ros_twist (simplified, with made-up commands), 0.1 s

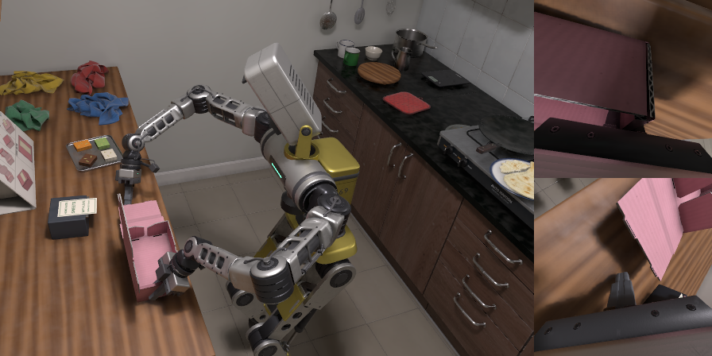R 520 -264 34, 24 52 -82, 33 75 57, 0. L 513 122 24, 59 -14 -80, 0 98 -17, 9. Base. Camera 637 1042 1141, -34 -72 -60, -93 37 8

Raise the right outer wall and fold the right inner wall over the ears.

right_twist: {linear: {x: 0.002, y: 0.089, z: 0.008}, angular: {x: 0.00, y: 0.00, z: 0.00}}
right_gripper: {position: 0.000}
left_twist: {linear: {x: 0.000, y: 0.000, z: 0.000}, angular: {x: 0.00, y: 0.00, z: 0.00}}
left_gripper: {position: 0.000}
cmd_vel: {linear: {x: 0.000, y: 0.000}, angular: {z: 0.00}}
